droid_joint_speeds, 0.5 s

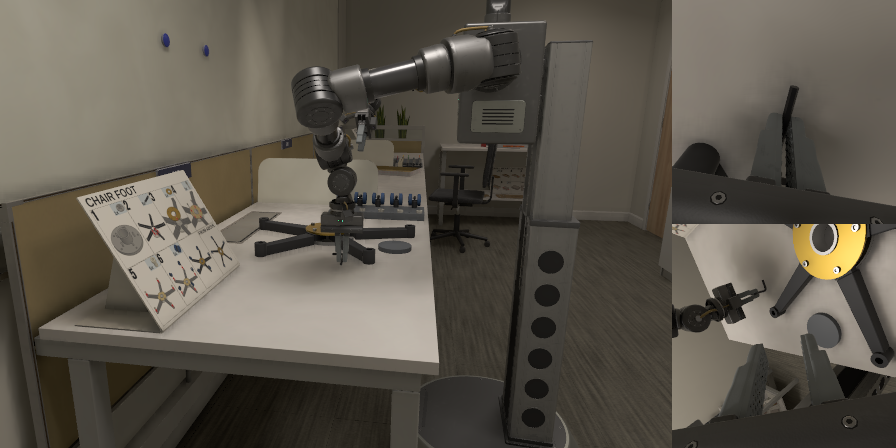R joints 111 65 -123 116 -37 29 -31, 451 -267 308, 0 71 -71, 0 -71 -71, 29. L joints 80 18 -123 105 -57 -18 92, 417 157 37, 0 0 -100, 99 14 0, 6. Torso joints 795. Base. Camera 142 1365 429, 23 -94 -24, -97 -24 0

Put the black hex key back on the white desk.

[0.00, 0.00, 0.00, 0.00, 0.00, 0.00, 0.00, 0.73, -0.09, -0.02, -0.02, -0.12, 0.06, -0.03, -0.09, 1.00, 0.000, 0.000, 0.000, 0.000]
